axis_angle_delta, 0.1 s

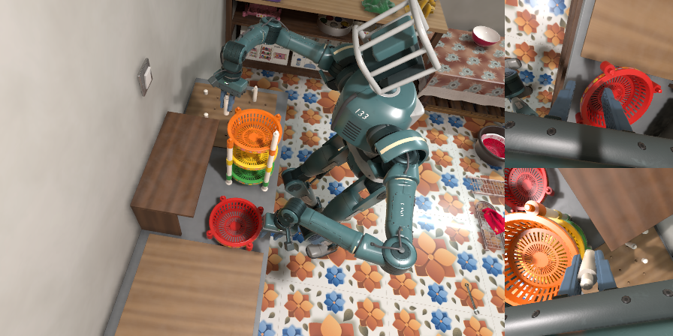R 519 -156 333, 14 13 -98, 71 -70 1, 19. L 460 278 128, 23 -7 -97, 92 -32 24, 40. Base. Camera 713 675 1219, -20 -52 -83, -96 25 8

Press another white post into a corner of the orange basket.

right position: 0.5 5.1 2.0; rotation: 0.55 -0.83 -0.09 0.2; gripper: 0.0
left position: 0.0 0.0 0.0
base: 0.0 0.0 0.0
